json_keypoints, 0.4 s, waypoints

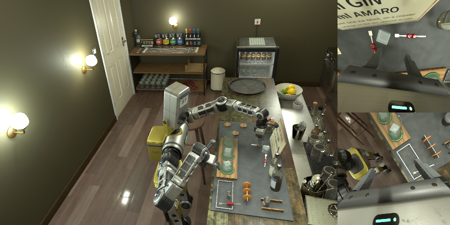R 276 -232 222, 18 46 -87, 93 -36 0, 110. L 584 129 113, 7 -4 -100, -34 -94 2, 62. Base. Camera 361 -1300 1249, -22 82 -54, 98 20 -8
{"right": {"points": [254.0, -287.0, 326.6, 215.2, -208.2, 222.2, 336.4, -255.2, 222.6]}, "left": {"points": [575.5, 134.3, 232.8, 570.3, 90.7, 113.9, 598.2, 167.3, 112.6]}, "base": [0.0, 0.0, 0.000]}

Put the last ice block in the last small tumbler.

{"right": {"points": [254.2, -287.2, 326.9, 215.4, -208.4, 222.5, 336.6, -255.4, 222.9]}, "left": {"points": [606.4, 161.8, 224.6, 598.5, 120.2, 105.2, 636.1, 192.6, 105.3]}}
